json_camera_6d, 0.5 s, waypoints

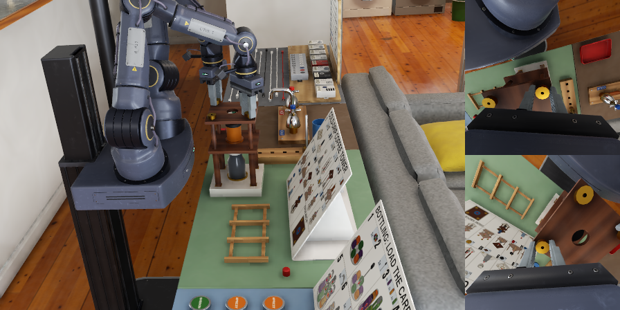R 49 -131 1639, 8 88 46, -58 -34 74, 27. L -53 -182 1756, 7 88 46, 41 -45 79, 29. Base. Camera 933, -7 -88 -46
{"right": {"position": [0.049, -0.131, 1.639], "rotation": [-0.814, 0.323, -0.483, -0.576, -0.340, 0.743], "gripper": 0.027}, "left": {"position": [-0.053, -0.182, 1.756], "rotation": [-0.909, -0.133, 0.396, 0.411, -0.449, 0.793], "gripper": 0.029}, "base": [0.000, 0.000, 0.000]}

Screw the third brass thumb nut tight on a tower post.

{"right": {"position": [0.050, -0.129, 1.640], "rotation": [-0.137, 0.468, -0.873, -0.988, 0.000, 0.156], "gripper": 0.042}, "left": {"position": [-0.053, -0.181, 1.756], "rotation": [-0.923, 0.231, -0.308, -0.379, -0.410, 0.829], "gripper": 0.035}, "base": [0.000, 0.000, 0.000]}
